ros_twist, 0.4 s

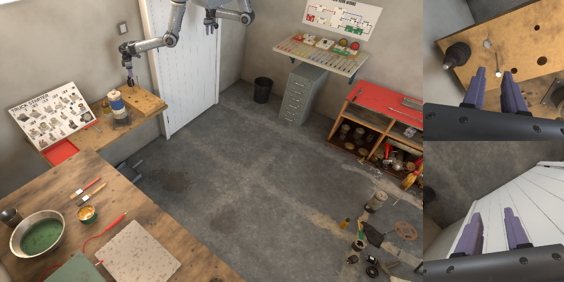R 251 -266 318, 0 0 -100, 34 94 0, 35. L 398 492 193, 2 0 -100, -86 51 -2, 26. Base. Camera -1212 1425 1266, 45 -53 -72, -76 -65 1

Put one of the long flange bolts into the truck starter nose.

right_twist: {linear: {x: 0.000, y: 0.000, z: 0.000}, angular: {x: 0.00, y: 0.00, z: 0.00}}
right_gripper: {position: 0.034}
left_twist: {linear: {x: 0.000, y: 0.000, z: 0.000}, angular: {x: 0.00, y: 0.00, z: 0.00}}
left_gripper: {position: 0.026}
cmd_vel: {linear: {x: -0.001, y: 0.001}, angular: {z: 0.000}}
